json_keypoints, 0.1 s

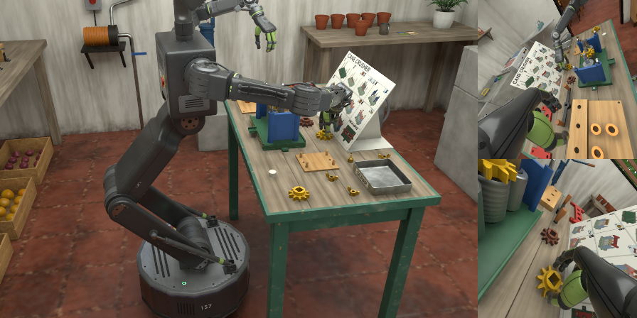R 554 -95 833, -2 -1 -100, 26 97 -1, 46, tips 15 16 124, 24 77 126, 6 77 125, -10 40 66, -22 39 59. L 439 339 1060, -1 0 -100, -47 88 0, 45, tips 15 -17 124, 24 -77 125, 6 -77 125, -10 -40 66, -21 -39 60. Base. Camera -231 -1501 1615, 25 83 -50, 96 -29 0
{"right": {"points": [555.8, -94.4, 953.1, 545.3, -127.4, 833.5, 562.3, -63.3, 832.7], "thumb": [14.7, 16.0, 124.5], "index": [24.2, 77.3, 125.7], "middle": [5.9, 77.3, 125.3], "ring": [-10.2, 39.9, 66.0], "little": [-21.6, 38.6, 59.2]}, "left": {"points": [440.2, 339.3, 1180.0, 423.6, 367.7, 1060.2, 453.9, 310.4, 1059.9], "thumb": [15.1, -17.1, 124.3], "index": [23.6, -76.9, 125.2], "middle": [6.1, -77.0, 125.1], "ring": [-10.2, -40.5, 66.0], "little": [-21.4, -39.1, 59.6]}, "base": [0.0, 0.0, 0.000]}

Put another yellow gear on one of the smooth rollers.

{"right": {"points": [555.8, -94.3, 949.7, 545.4, -127.4, 830.1, 562.4, -63.4, 829.3], "thumb": [14.7, 16.1, 124.5], "index": [24.2, 77.6, 125.7], "middle": [5.9, 77.9, 125.2], "ring": [-10.3, 39.8, 66.0], "little": [-20.9, 38.6, 58.3]}, "left": {"points": [440.4, 339.1, 1179.6, 423.5, 367.8, 1059.8, 454.2, 310.1, 1059.5], "thumb": [15.2, -17.6, 124.2], "index": [23.5, -77.0, 125.2], "middle": [6.1, -77.2, 125.1], "ring": [-9.8, -40.5, 66.0], "little": [-20.6, -38.6, 59.7]}, "base": [0.0, -0.1, 0.000]}
